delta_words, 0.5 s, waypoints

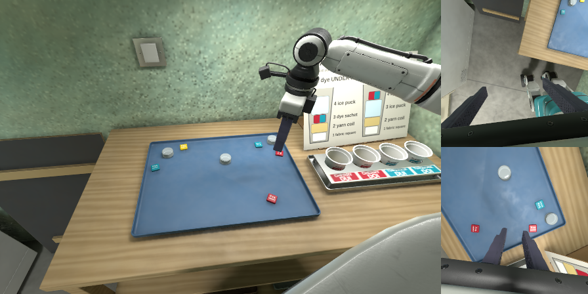R 174 384 431, -4 100 2, 45 0 89, 36. L -373 65 26, 0 100 0, 88 0 47, 128. Base. Head -28 43. Camera 491, 0 68 73, 100 0 0

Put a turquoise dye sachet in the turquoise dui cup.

R left 202 down 19 near 6 ccw 27 tipleft 2 L right 0 B500500500 E500500
